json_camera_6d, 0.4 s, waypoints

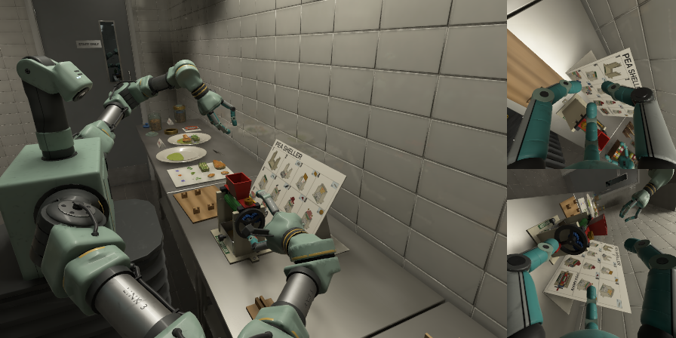R 35 120 793, -32 -17 93, 64 -77 8, 108, tips 0 -62 146, 54 31 147, -54 31 147. L -94 -156 1190, 57 71 41, 75 -65 8, 36, tips 0 26 147, 22 -13 147, -22 -13 146. Base. Camera 618, -2 -93 -37
{"right": {"position": [0.035, 0.120, 0.793], "rotation": [-0.700, -0.620, -0.354, 0.639, -0.765, 0.076], "gripper": 0.108, "thumb": [0.000, -0.062, 0.146], "index": [0.054, 0.031, 0.147], "middle": [-0.054, 0.031, 0.147]}, "left": {"position": [-0.094, -0.156, 1.190], "rotation": [-0.328, -0.265, 0.907, 0.754, -0.651, 0.082], "gripper": 0.036, "thumb": [0.000, 0.026, 0.147], "index": [0.022, -0.013, 0.147], "middle": [-0.022, -0.013, 0.146]}, "base": [0.000, 0.000, 0.000]}

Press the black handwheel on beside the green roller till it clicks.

{"right": {"position": [0.042, 0.094, 0.765], "rotation": [-0.790, -0.547, -0.277, 0.557, -0.829, 0.051], "gripper": 0.109, "thumb": [0.000, -0.062, 0.146], "index": [0.055, 0.031, 0.147], "middle": [-0.054, 0.031, 0.146]}, "left": {"position": [-0.094, -0.155, 1.191], "rotation": [-0.328, -0.264, 0.907, 0.754, -0.652, 0.083], "gripper": 0.036, "thumb": [0.000, 0.025, 0.147], "index": [0.023, -0.013, 0.147], "middle": [-0.022, -0.013, 0.146]}, "base": [0.000, 0.000, 0.000]}
